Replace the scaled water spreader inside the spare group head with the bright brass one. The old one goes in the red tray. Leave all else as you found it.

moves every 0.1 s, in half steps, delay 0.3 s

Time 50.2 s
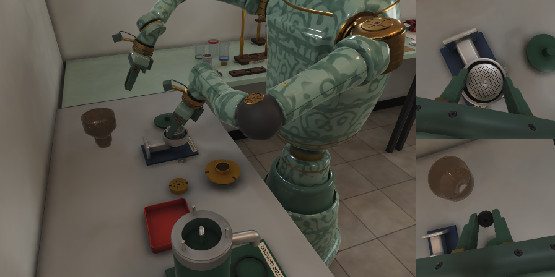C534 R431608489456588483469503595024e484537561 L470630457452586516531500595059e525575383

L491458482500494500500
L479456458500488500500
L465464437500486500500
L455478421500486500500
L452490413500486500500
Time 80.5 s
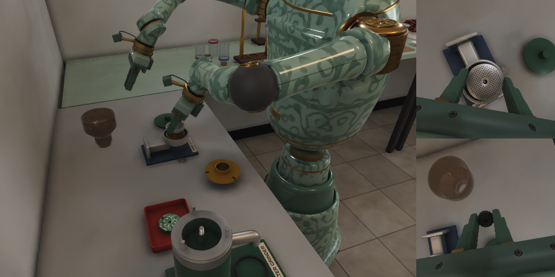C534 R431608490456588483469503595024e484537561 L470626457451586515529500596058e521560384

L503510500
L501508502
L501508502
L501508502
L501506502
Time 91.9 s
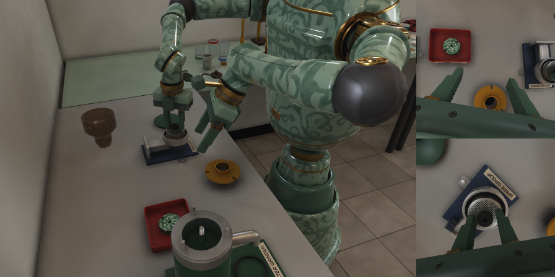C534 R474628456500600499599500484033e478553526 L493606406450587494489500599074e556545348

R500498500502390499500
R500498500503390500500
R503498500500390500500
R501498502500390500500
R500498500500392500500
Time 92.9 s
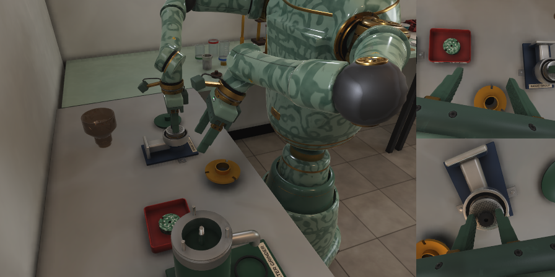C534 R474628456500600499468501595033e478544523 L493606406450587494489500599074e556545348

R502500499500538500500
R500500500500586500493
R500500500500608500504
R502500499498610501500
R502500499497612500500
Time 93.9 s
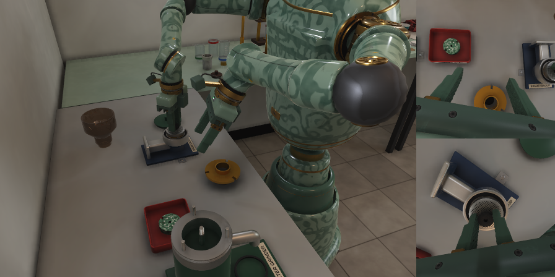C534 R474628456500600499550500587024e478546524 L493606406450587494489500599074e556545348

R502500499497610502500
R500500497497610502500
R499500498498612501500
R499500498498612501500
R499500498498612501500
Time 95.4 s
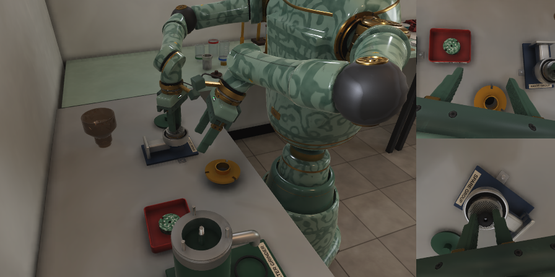C534 R473628456501600499461500408024e478562528 L493606406450587494489500599074e556545348

R500500500498604501500
R500498500498564501500
R500498500498522501500
hold
hold
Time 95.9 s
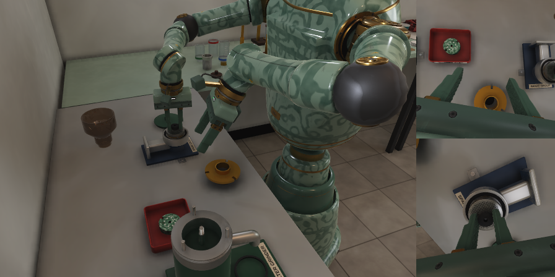C534 R473628456501600499401501485024e480569529 L493606406450587494489500599074e556545348

R500498500501454502510
R500500500501408502509
R500500500500390500500
R501498502500390500500
R501498502500390500500
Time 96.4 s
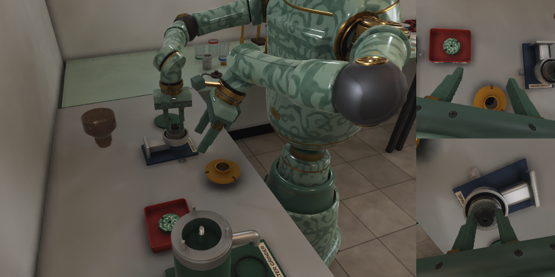C534 R473628456500600499404500472033e479569529 L493606406450587494489500599074e556545348

R501498502500390500500
R500498500500390500500
R500500500500390500500
R502500499502392499500
R500498500502392499500
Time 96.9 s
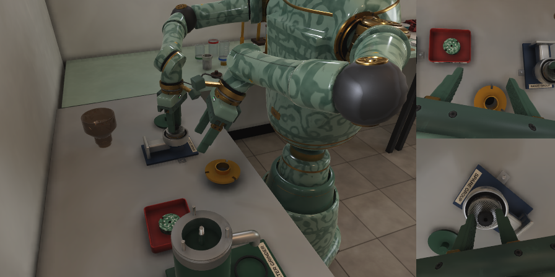C534 R473628456500600499475499403033e478562528 L493606406450587494489500599074e556545348

R501498502500390500500
R503498500500390500500
R502498499500390500500
R500500500500390500500
R500498500500390500500
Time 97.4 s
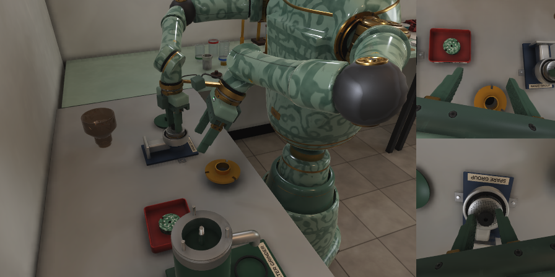C534 R473628456500600499570499429033e478555527 L493606406450587494489500599074e556545348

R501498502502390499500
R501498502501390502500
R500500500501390502500
R502498499502390499500
R500498500502390499500
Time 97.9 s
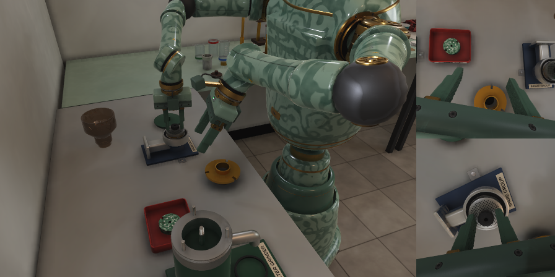C534 R473628456500600499597500524033e478550525 L493606406450587494489500599074e556545348

R501498502500390500500
R501500502500390500500
R501500502502390499500
R500498500503390500500
R502498499501390502500
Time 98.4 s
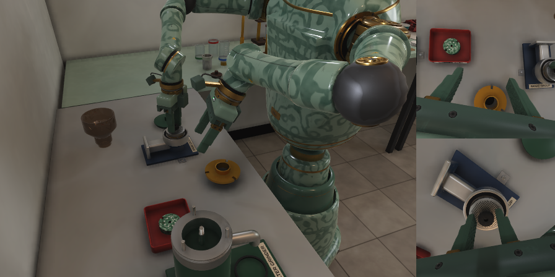C534 R474628456500600498539501592033e478546524 L493606406450587494489500599074e556545348

R503500500500396500486
R500498500500432500500
R500498500500478500500
R500498500500538500500
R500500500500586500500e498514507
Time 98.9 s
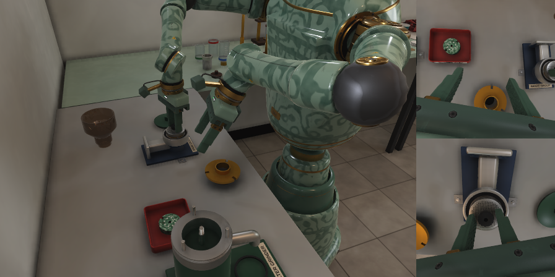C534 R474628456500600498437501577024e479542522 L493606406450587494489500599074e556545348

R500498500500608500493
R500498500500612500504
R500498500498612501500
R500498500498612501500
R500498500498612501500
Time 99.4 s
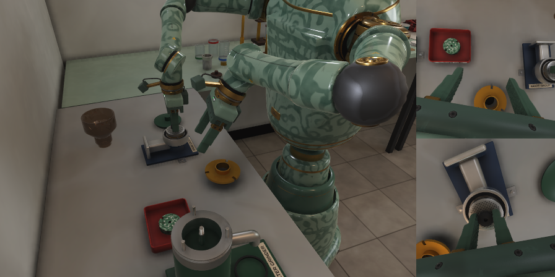C534 R474628456500600499478501598024e478544523 L493606406450587494489500599074e556545348

R500500500498610501500
R500500500498610501500
R500500500497610502500
R500500500497610502500
R500498500498612501500
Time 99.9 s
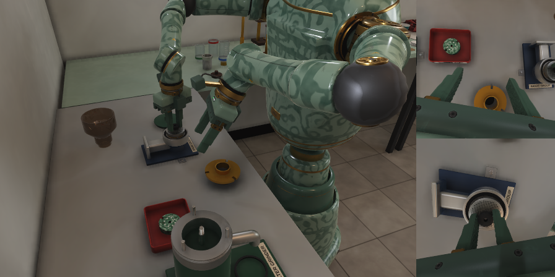C534 R474628456501600500581500559024e478548524 L493606406450587494489500599074e556545348

R500500500498612501500
R500500500498612501500
R500500500498610501500
R500500500498610501500
R500500500498612501500
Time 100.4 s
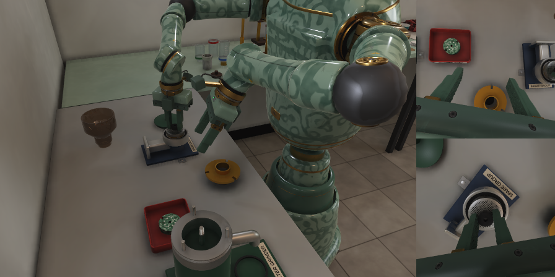C534 R473628456501600499592499460024e478553526 L493606406450587494489500599074e556545348

R500500500498612501500
R500500500498610501500
R500500500498610501500
R500500500498610501500
R500500500498612501500
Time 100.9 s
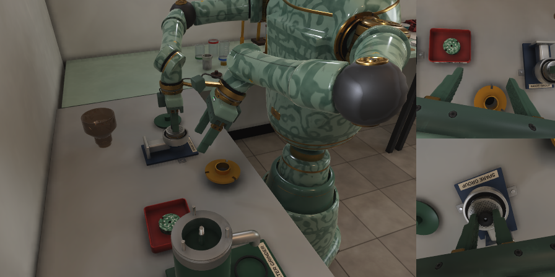C534 R473628456500600499522499403024e478558527 L493606406450587494489500599074e556545348

R500500500498610501500
R500500500498612501500
R500500500498610501500
R500500500498604501500
R500498500498566501500
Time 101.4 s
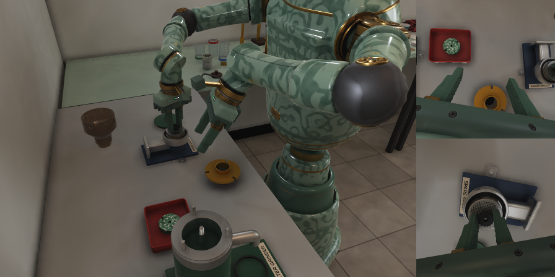C534 R473628456500600499427500432024e479565528 L493606406450587494489500599074e556545348

hold
hold
R500498500498500501500
hold
hold
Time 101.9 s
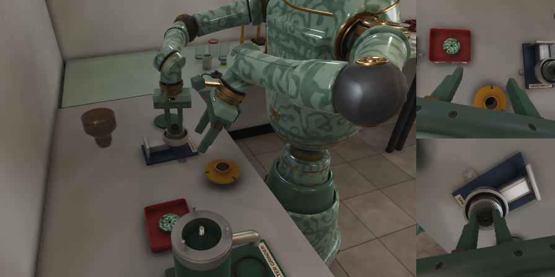C534 R473628456501600499400501495024e480570529 L493606406450587494489500599074e556545348

R500498500500454500510
R500500500500408500509
R500500500500390500500
R500498500500390500500
R503498500500390500500
R503500500500390500500
R501500502500390500500
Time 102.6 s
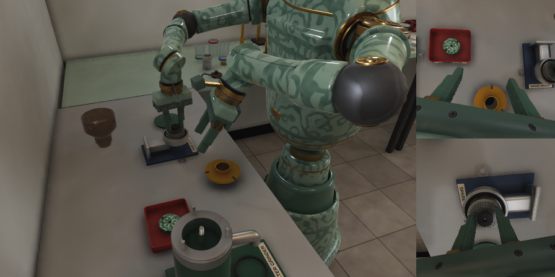C534 R473628456501600499417500445033e479566529 L493606406450587494489500599074e556545348

R500498500501390502500
R500498500501390502500
R500498500500390500500
R500498500502392499500
R501498502502390499500
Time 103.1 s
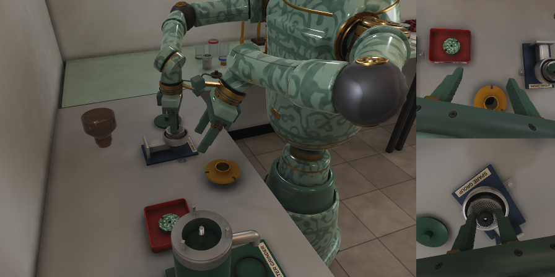C534 R473628456500600499506499400033e478559528 L493606406450587494489500599074e556545348

R501498502500390500500
R503500500500390500500
R500498500500390500500
R500498500502390499500
R500498500502390499500
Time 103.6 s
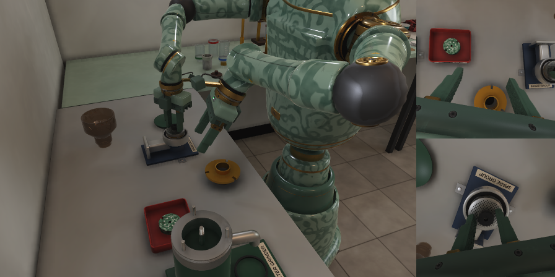C534 R473628456500600499588499453033e478553526 L493606406450587494489500599074e556545348

R503500500500390500500
R503498500500390500500
R500498500500390500500
R500498500501390502500
R500500500501392502500
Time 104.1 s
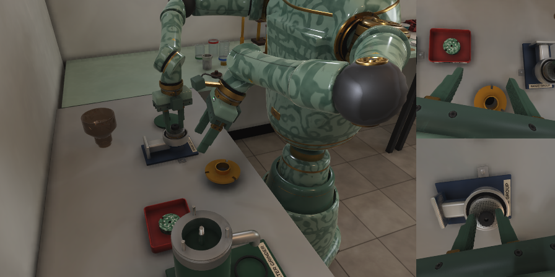C534 R473628456500600499590500544033e478548525 L493606406450587494489500599074e556545348

R500500500502390499500
R501498502502390499500
R503498500500390500500
R503500500501398502486
R500500500501432502500
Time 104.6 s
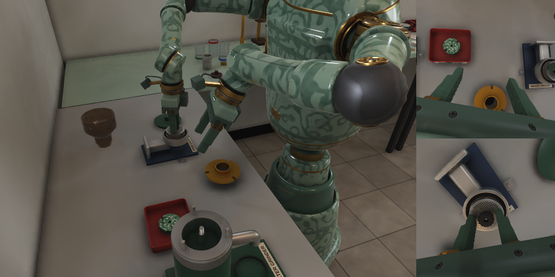C534 R474628456500600499498501600033e478544523 L493606406450587494489500599074e556545348

R500498500500478500500
R500498500500538500500
R500500500500586500493
R500498500500608500504
R500498500499610498500
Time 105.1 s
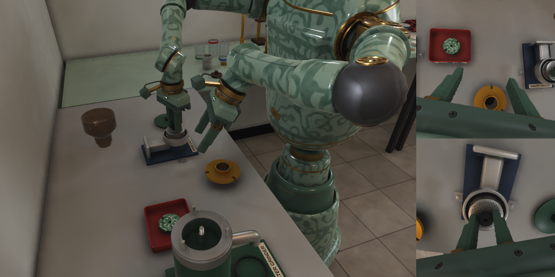C534 R474628456500600498434501575024e479542522 L493606406450587494489500599074e556545348

R500498500497610500500e497520512
R500498500498610501500
R500498500498612501500
R500500500498610501500
R500500500498610501500
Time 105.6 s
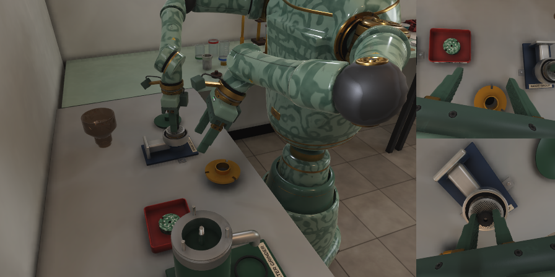C534 R474628456500600499520501598024e478545523 L493606406450587494489500599074e556545348

R500500500498610501500
R500500500498610501500
R500498500497612502500
R500498500498612501500
R500500500498610501500
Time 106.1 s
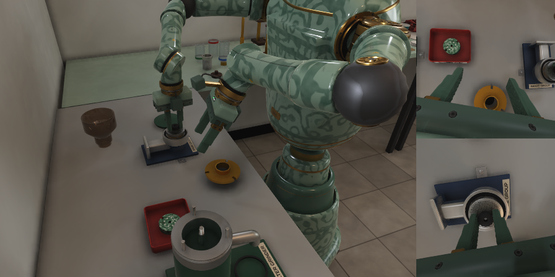C534 R474628456501600499595499532024e478550525 L493606406450587494489500599074e556545348

R500500500498610501500
R500500500498612501500
R500500500500612500500
R500500500500610500500
R500500500498610501500
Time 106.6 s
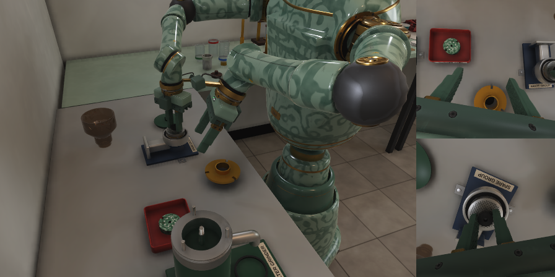C534 R473628456500600499575499434024e478555527 L493606406450587494489500599074e556545348

R500500500498612501500
R500500500498612501500
R500500500498610501500
R500500500498610501500
R500500500498610501500
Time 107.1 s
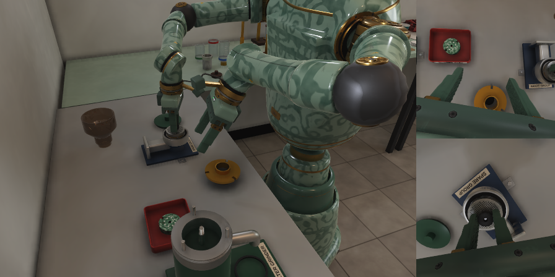C534 R473628456500600499481499402024e478561528 L493606406450587494489500599074e556545348

R500500500498612501500
R500500500498604501500
R500500500498564501500
R500498500498522501500
hold
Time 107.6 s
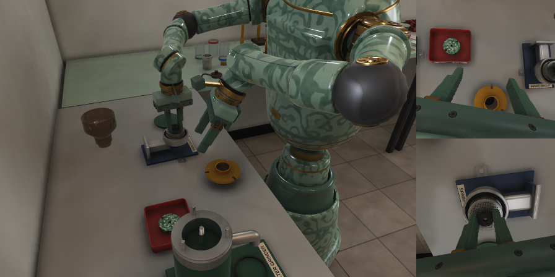C534 R473628456500600500406500467024e479568529 L493606406450587494489500599074e556545348

hold
R500498500498454501510
R500500500500408500509
R502500499500390500500
R502498499500390500500
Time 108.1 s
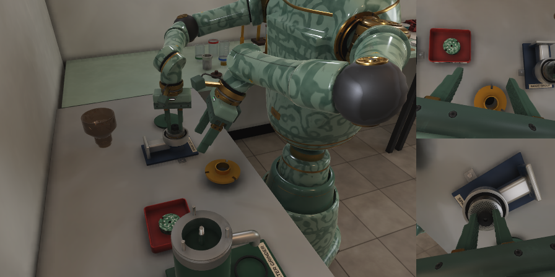C534 R473628456500600499400500495024e480570529 L493606406450587494489500599074e556545348

R501498502500390500500
R501500502502390499500
R501500502501390502500
R500498500501390502500
R500498500500390500500
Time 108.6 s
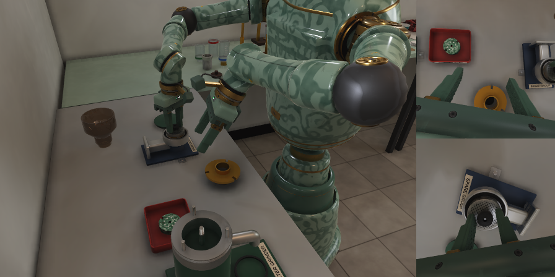C534 R473628456500600498446499416033e478563528 L493606406450587494489500599074e556545348

R500498500502390499500
R501498502502390499500
R503498500500390500500
R502498499500390500500
R500500500500390500500
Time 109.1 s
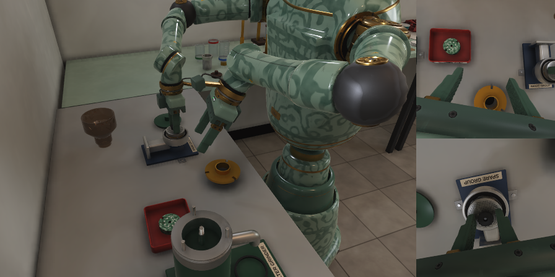C534 R473628456500600499536499407033e478556527 L493606406450587494489500599074e556545348

R500498500500390500500
R501498502502390499500
R501498502502390499500
R500500500500390500500
R502498499500390500500
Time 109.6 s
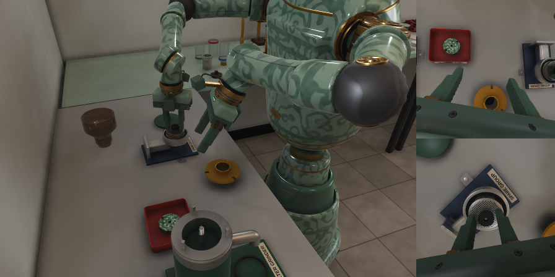C534 R473628456500600498600500494033e478551526 L493606406450587494489500599074e556545348

R503498500500392500500
R501500502501390502500
R500500500501388502500
R500500500502390499500
R500498500502392499500
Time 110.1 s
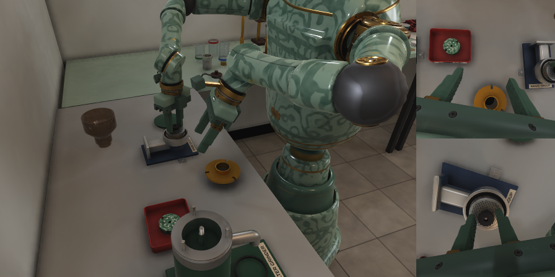C534 R474628456500600499565501576033e478547524 L493606406450587494489500599074e556545348

R500498500501390502500
R503498500501396502486
R503498500502432499500
R501500502502470499500
hold
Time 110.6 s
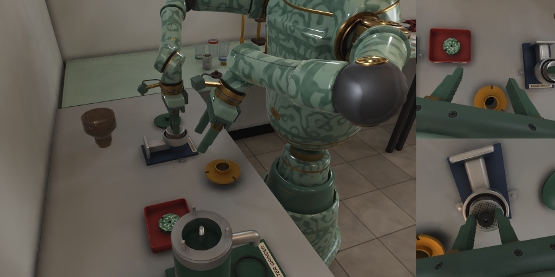C534 R474629456500600498458501591033e479543522 L493606406450587494489500599074e556545348

hold
R500500500500500500493
R502500499500500500504
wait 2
R500500500500546500500
R500500500498594501500
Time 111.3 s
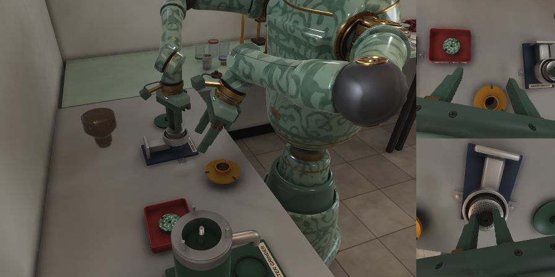C534 R474628456500600499431501573024e479542522 L493606406450587494489500599074e556545348

R500500500498610501500
R500500500498610501500
R502500499497612500500
R502500499497610500500
R502500499497610500500
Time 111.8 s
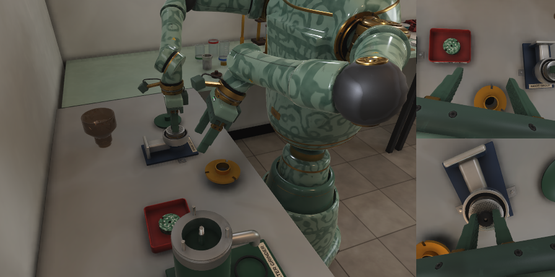C534 R474628456500600499479501598024e479543522 L493606406450587494489500599074e556545348

R502500499498610501500
R500500500498610501500
R500500500497610502500e497524512
R500500500497612502500
R499500498498612501500
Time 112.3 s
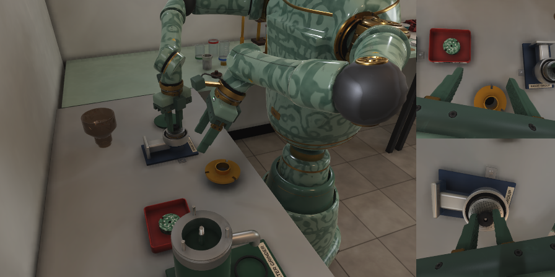C534 R474628456501600500580500560024e478547524 L493606406450587494489500599074e556545348

R499500498498612501500
R499500498498610501500
R499500498498610501500
R499500498498610501500
R499500498497610502500
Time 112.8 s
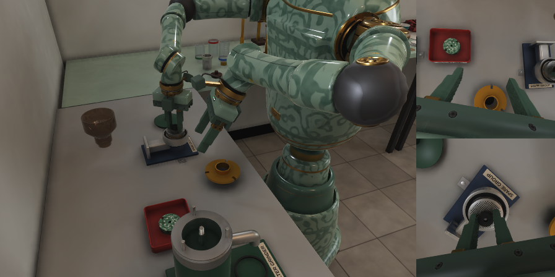C534 R474628456501600499592499460024e478552526 L493606406450587494489500599074e556545348

R499500498497610502500
R499500498498610501500
R500500500498612501500
R500500500498612501500
R500500500498612501500
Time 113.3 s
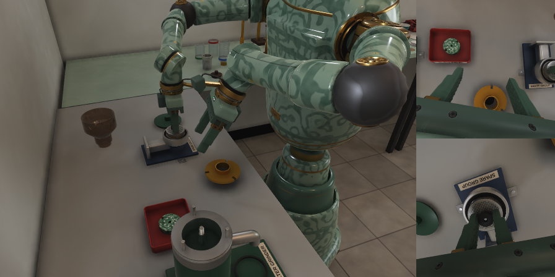C534 R473628456500600499513499401024e478558527 L493606406450587494489500599074e556545348

R500500500498612501500
R501498502500482500500
hold
hold
hold
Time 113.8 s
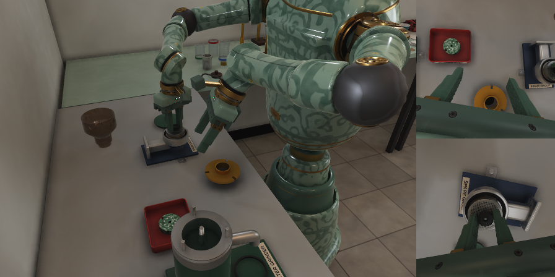C534 R473628456500600499429499430026e478564529 L493606406450587494489500599074e556545348

hold
R503500500500496500521
hold
R502498499
R502498499500500500500
R500496500500500500515
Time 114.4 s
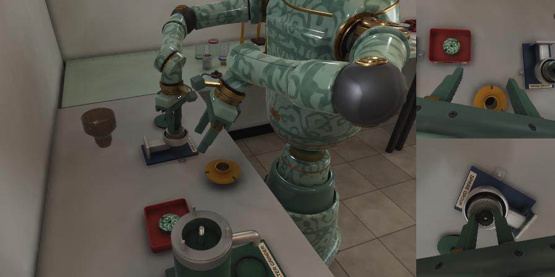C534 R473628456500600499450499413042e478562528 L493606406450587494489500599074e556545348

R500484500
R501468502498500501510
R502452506490500510500
R502442513480500520500
R506442531477500525500
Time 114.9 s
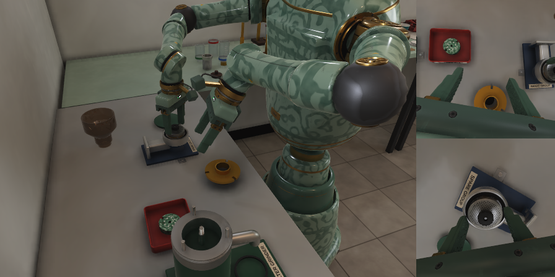C534 R473627456500600499451499413060e478561528 L493606406450587494489500599074e556545348

R512448549475500527500
R515456564475500527500
R519464568475500524500
R518472557480500520500
R514480542485500516500
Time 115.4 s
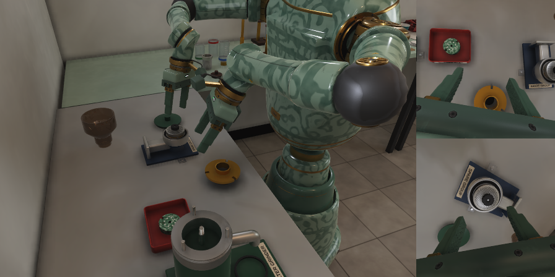C534 R474613463482597482453476415070e478556544 L493606406450587494489500599074e556545348

R508490521
R503496508
hold
hold
hold
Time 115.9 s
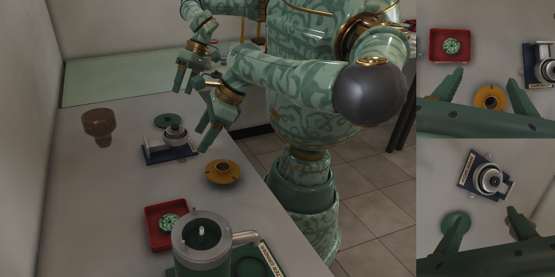C534 R478606476465588467459454421070e485556565 L493606406450587494489500599074e556545348

hold
R500500500
R500502500
hold
hold
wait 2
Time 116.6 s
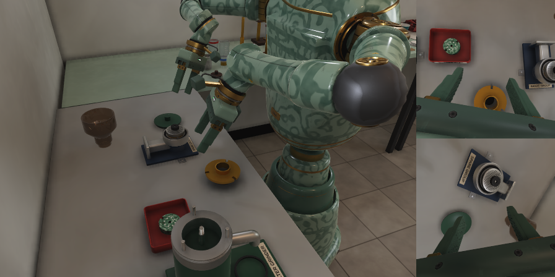C534 R478606476466588467459455421070e485556565 L493606406450587494489500599074e556545348

hold
hold
hold
hold
hold
